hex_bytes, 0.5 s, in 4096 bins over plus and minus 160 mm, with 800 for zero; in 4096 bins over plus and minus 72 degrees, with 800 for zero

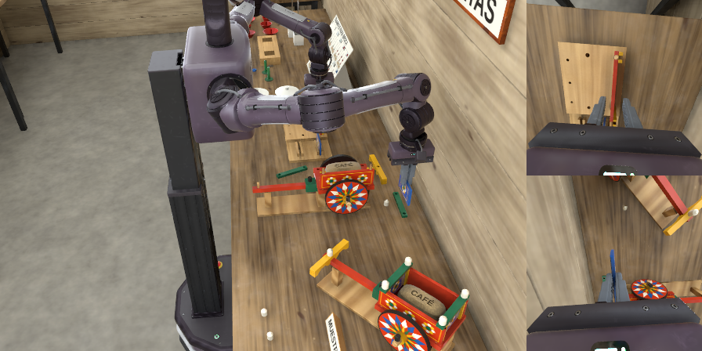R 349 897 1088, 0 100 0, -100 0 -7, 5. L 166 1028 1754, 0 100 0, 100 0 4, 30. Base. Camera 1153, -3 62 78, 100 5 0

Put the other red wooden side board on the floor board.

805800801800800800FFF8357F68188098057E7BA5800800800
